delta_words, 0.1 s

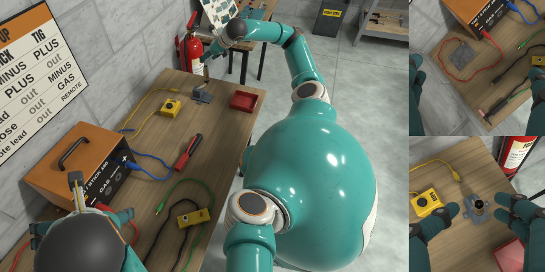R -5 590 909, -42 77 48, 75 0 66, 43, tips 0 -31 145, 12 29 146, -12 29 146. L -222 417 149, -45 80 41, 88 31 36, 126, tips 0 75 145, 12 -74 147, -12 -74 147. Base. Camera 840, -3 78 63, 100 3 0

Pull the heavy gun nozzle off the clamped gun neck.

R left 2 down 2 away 1 tipnear 1 tipright 1 open 1t500500500i500500500m500500500 L right 0 B500500500
